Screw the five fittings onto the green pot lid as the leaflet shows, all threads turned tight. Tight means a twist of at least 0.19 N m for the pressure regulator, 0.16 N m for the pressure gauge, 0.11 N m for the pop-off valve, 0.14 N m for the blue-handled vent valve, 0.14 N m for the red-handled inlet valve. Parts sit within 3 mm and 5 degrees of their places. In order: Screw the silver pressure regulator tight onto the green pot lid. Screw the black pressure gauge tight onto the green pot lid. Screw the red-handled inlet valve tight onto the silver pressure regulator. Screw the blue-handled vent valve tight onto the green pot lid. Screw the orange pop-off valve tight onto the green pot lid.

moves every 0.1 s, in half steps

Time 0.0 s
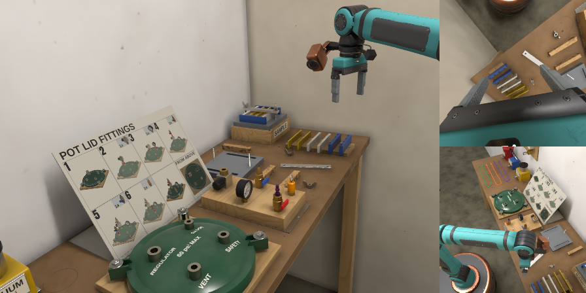C522 R593577523500600500417500444110

R501498498
E509510
E531535
E558566
E578588
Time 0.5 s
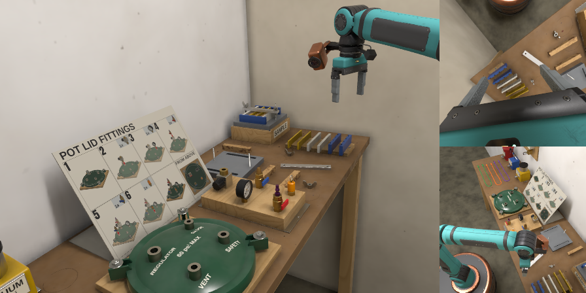C522 R593577523500600500417500444110

E581591
E563570
hold
hold
hold
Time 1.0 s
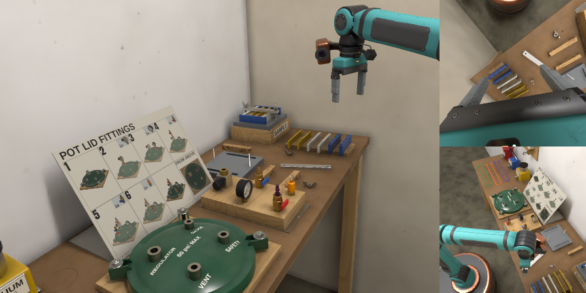C522 R593577523500600500417500444110

hold
hold
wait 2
R488500492500490500460
R473504487500478500460
R445510477500462500460
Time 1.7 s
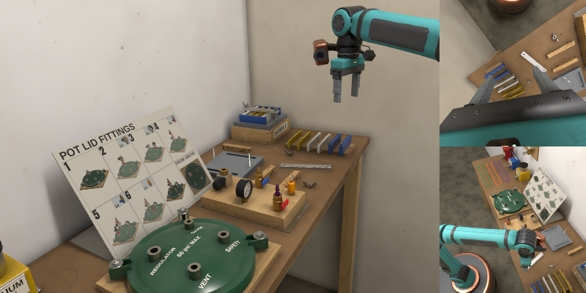C522 R590578522500600500422500438071

R420514471500452500480
R398518463500444500500
R386520460500442500500
R382522457501442502500
R379522455500442503500
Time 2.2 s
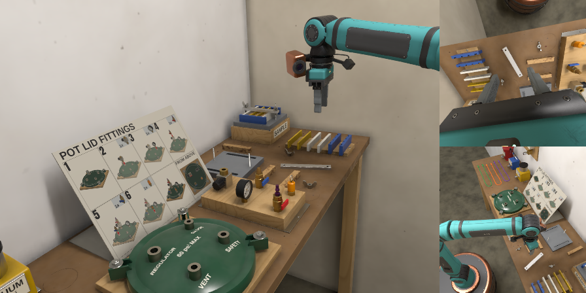C522 R567583515501600500455501411060

R380522454499442503500
R379522455498442501500
R380522456498442501500
R380522456499442502500
R381522456500442502500
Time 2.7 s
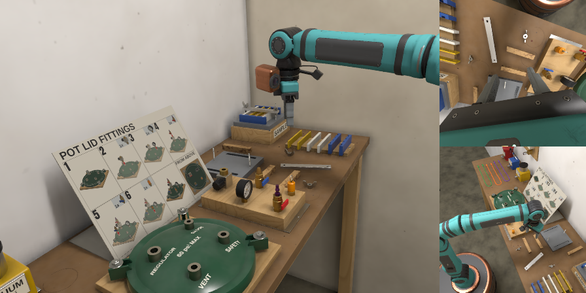C522 R543588506501600500494500400060

R381522455500442502500
R380522455500442502500
R379524457498442502500
R380524457498442502500
R381522457500442500500
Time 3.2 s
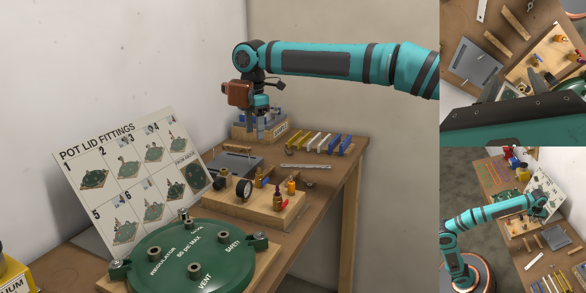C522 R513594495500600500542500409060

R381522457500442500500
R384522458499442502500
R400528465499444502500
R422534471499446502500
R452534481499454501500
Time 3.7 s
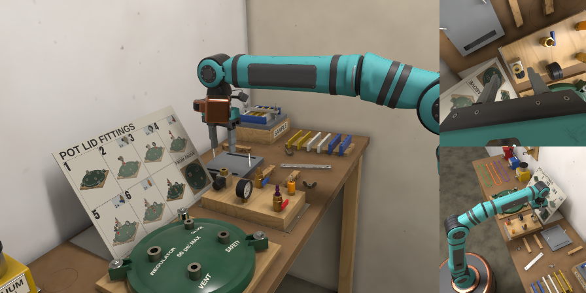C522 R490601488500600500577500436060

R476528489499466501500
R495518497500482500500
R502506499500492500500
hold
hold
hold
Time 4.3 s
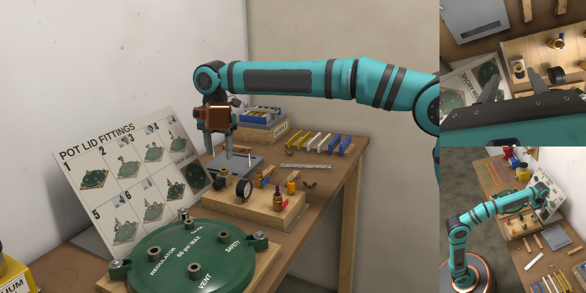C522 R488604487500600500584500446060

hold
hold
R506494498
hold
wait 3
R505508497
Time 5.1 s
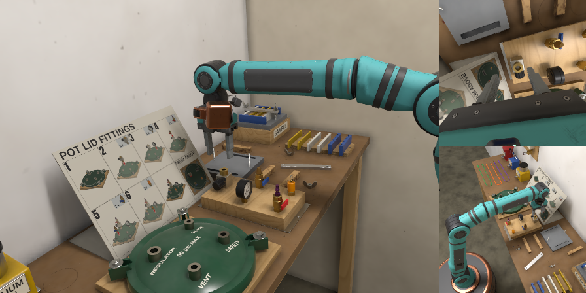C522 R488604487500600500584500446060

R509520492
R513536487
R514548484
R513558487
R509560492
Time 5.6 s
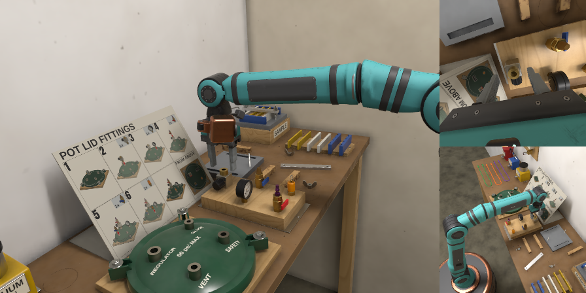C522 R490614484500600500584500446060

R505552497
R503542498
R502528499
R503518498
hold
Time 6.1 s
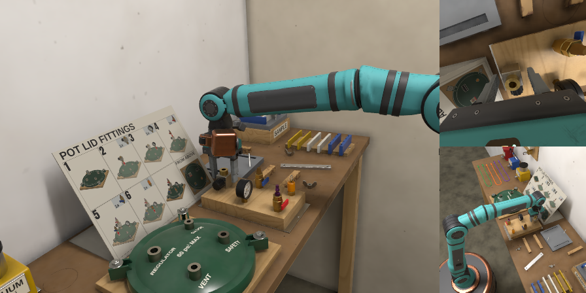C522 R491622484500600500584500446060

hold
hold
R503496501501500502460
R503496501501500502460
R503498501500500500460
R502498499500500500465
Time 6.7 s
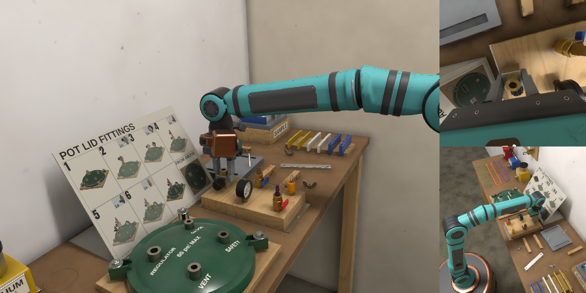C522 R491622484500600500584500446035

hold
hold
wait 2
R503488501
R503474501
R504448499
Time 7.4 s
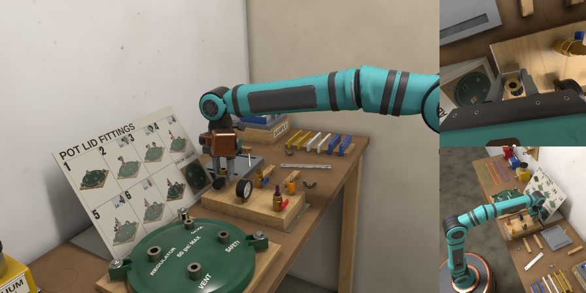C522 R490621484500600500584500446035

R501426494
R491414472
R479414447
R465428418
R458446401
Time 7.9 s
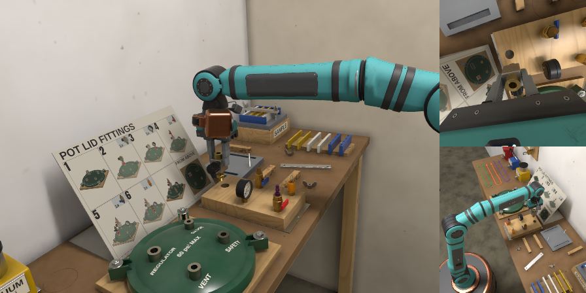C522 R488606478500600500584500446035

R454466391
R453478387
R453484384
R451486385
R450486386
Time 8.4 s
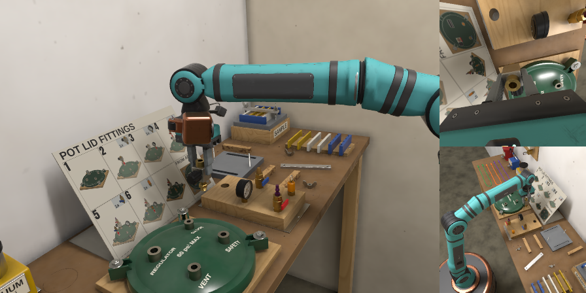C522 R476600451500600501584500446035

R451488385
R452488384
R453488384
R453488384
R451486385
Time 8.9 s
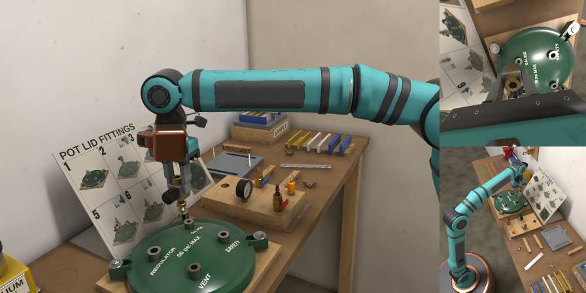C522 R465598426500600501584500446035

R451488385
R453490389
R460504404
R469518424
R482526454
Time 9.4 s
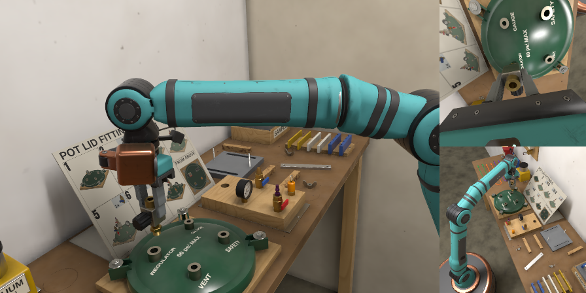C522 R454598403500600501584500446035

R494526477
R501514494
hold
hold
hold
R503498501
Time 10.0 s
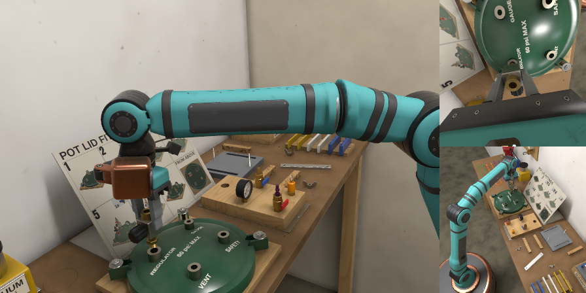C522 R453602400500600500584500446035

R503502501
R503506501
R503508501
R503508501
R503508501
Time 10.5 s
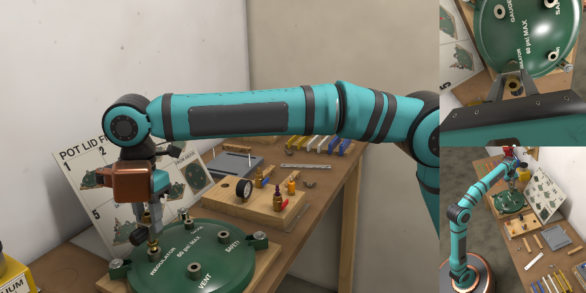C522 R453604400500600500584500446035

R503506501
R504506499
R504508499
R503510501
R503510501
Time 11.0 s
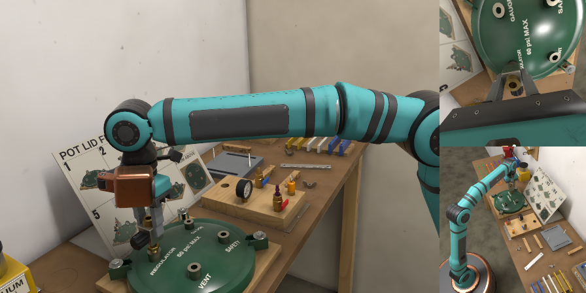C522 R453607400500600500584500446035

R503496501
hold
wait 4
R503496501500542500500
R503496501500586500500
R503496500500616500500
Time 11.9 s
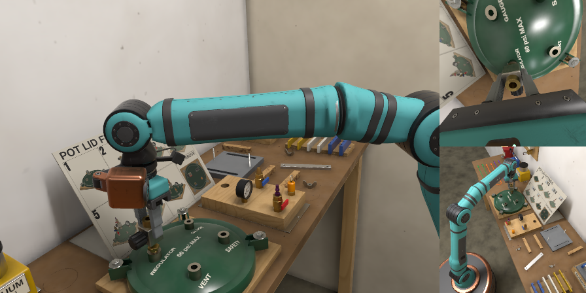C522 R453607400500600500576500435035

R504496501500624500500
R503496502500626500500
R504496502500626500500
R503496503500626500500
R502496502500626500500
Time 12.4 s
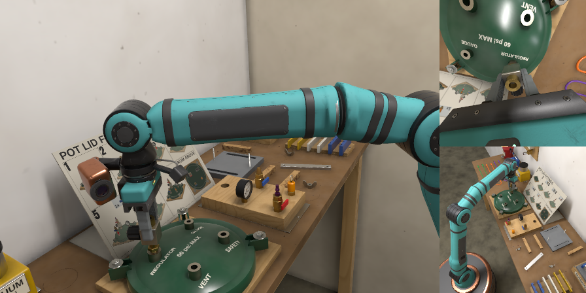C522 R453607400500600500492500400035

R503496504500626500500
R503496503500626500500
R502496503500626500500
R503496503500626500500
R502496504500626500500
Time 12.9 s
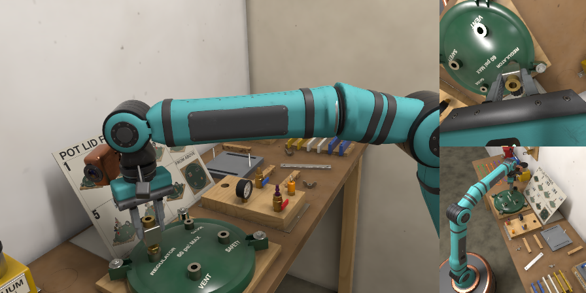C522 R453607400500600500409500458035

R505496504500626500500
R503496505500626500500
R504496504500626500500
R505496503500626500500
R506496504500628500500
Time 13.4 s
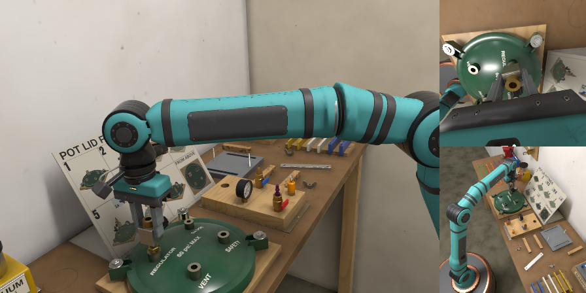C522 R453607400500600500414500550035

R505496504500628500500
R507496505500620500500
R506496505500582500500
R507496504500542500500
hold
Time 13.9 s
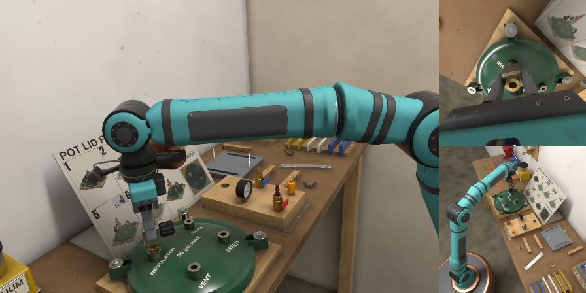C522 R452607400500600500471500596035

hold
hold
R502496499
hold
hold
hold
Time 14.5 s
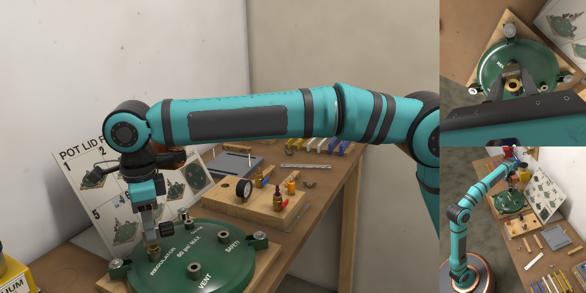C522 R452607400500600500472500596035

R502496499
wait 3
R502496499500500500517
hold
R502498499
hold
hold
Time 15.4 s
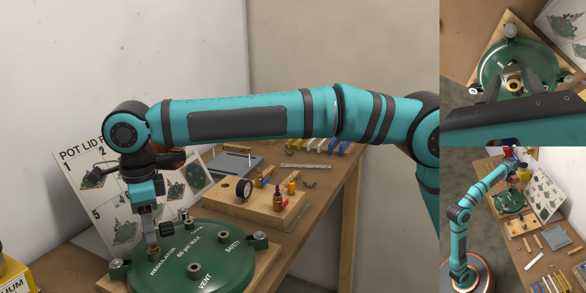C522 R452607400500600500472500596052

R504486501
R506472502
R506464502
R506464502
R504476499500472500500
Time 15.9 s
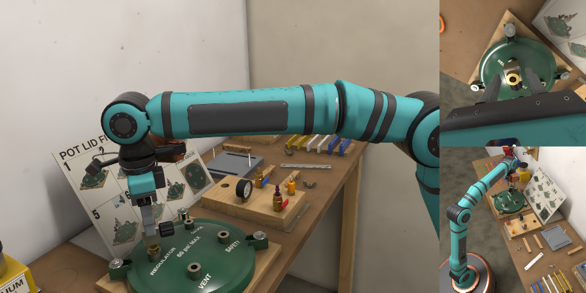C522 R453603400500600500472500596052

R502486499500430500500
R503494499500394500500
R503496499500378500500
R504496501500374500500
R503496500500374500500
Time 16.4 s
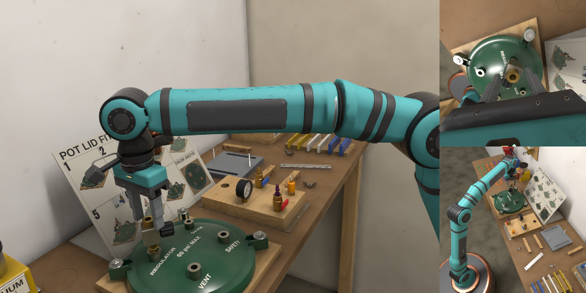C522 R453601400501600500421501561052

R503498501501374502500
R502498499501374502500
R504496499500374502500
R504496498500374500500
R504496499500372500500
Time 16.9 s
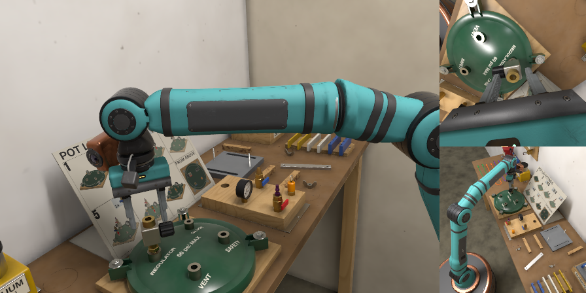C522 R453601400500600501405501468052

R503498499500372500500
R503496500499372502500
R503496500499374501500
R503496501498374501500
R502498499500374500484
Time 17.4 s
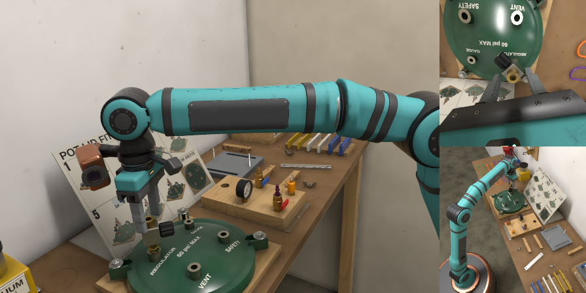C522 R453601400500600500484500401052

R502498500500374500500
R502496500500374500500
R502496500500374500500
R503496499500372500500
R503496500500372500500
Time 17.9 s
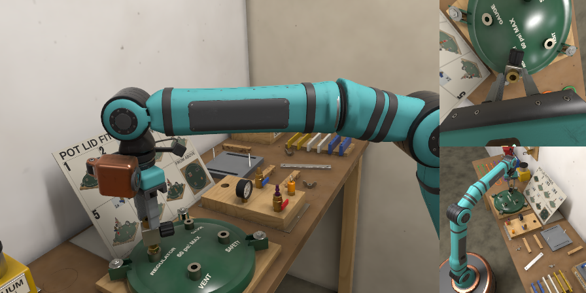C522 R453601400499600500573501431036

R504496499499374499500
R503496501501374497500
R502498499502374499500
R502498498500372500500
R504496498500374500500
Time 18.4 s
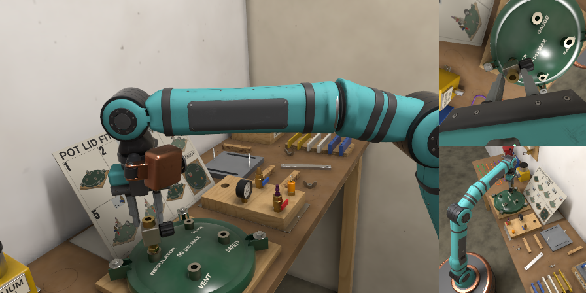C522 R453601400500600500597500523036

R504496499500400500500
R503498499500442500500
R503498499
R503498500500496500464
R503496500
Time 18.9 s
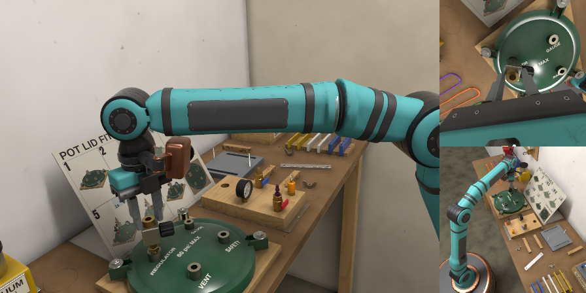C522 R453601400500600499578501563030

hold
hold
hold
R503496500500528500500
R503496500500570500500
R503496500500606500500
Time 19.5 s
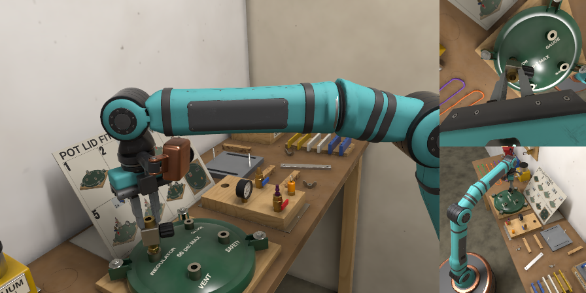C522 R453601400500600499583501555024

R504496500500622500500
R504496500500626500500
R504496501500626500500
R504496500500626500500
R504496499500628500500
